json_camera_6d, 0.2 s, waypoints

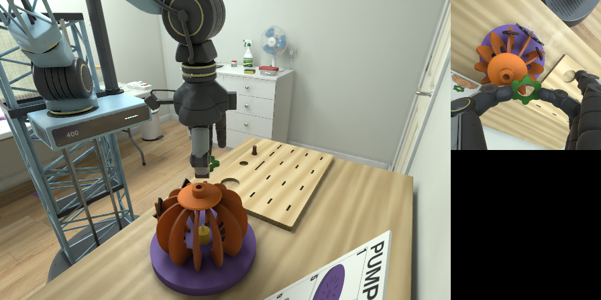R -41 27 541, 2 86 50, 3 -50 86, 39, tips 0 -33 158, 30 96 176, 0 29 160, -30 97 176. Camera 475, -1 -89 -46
{"arm": {"position": [-0.041, 0.027, 0.541], "rotation": [-0.999, 0.003, 0.035, 0.028, -0.504, 0.863], "gripper": 0.039, "thumb": [0.000, -0.033, 0.158], "index": [0.030, 0.096, 0.176], "middle": [0.000, 0.029, 0.160], "ring": [-0.030, 0.097, 0.176]}}

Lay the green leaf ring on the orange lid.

{"arm": {"position": [-0.054, 0.046, 0.515], "rotation": [-0.998, -0.016, 0.054, 0.055, -0.503, 0.862], "gripper": 0.024, "thumb": [0.000, -0.028, 0.156], "index": [0.030, 0.096, 0.176], "middle": [0.000, 0.021, 0.157], "ring": [-0.030, 0.097, 0.176]}}
